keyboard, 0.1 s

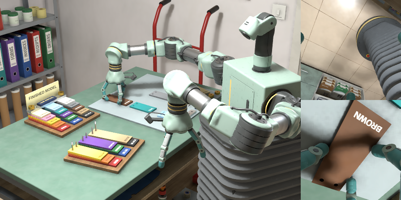R -181 975 2078, -3 100 -4, -57 -5 -82, 71, tips 0 -46 147, 37 22 147, -36 22 147. L 75 791 1275, 0 100 0, -38 0 93, 142, tips 0 82 147, 71 -41 147, -71 -41 147. Base. Camera 1840, -1 43 90, 100 1 0

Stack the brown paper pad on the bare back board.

R> x5 thumb 0 3 -1 index -3 -3 -1 middle 4 -3 -1
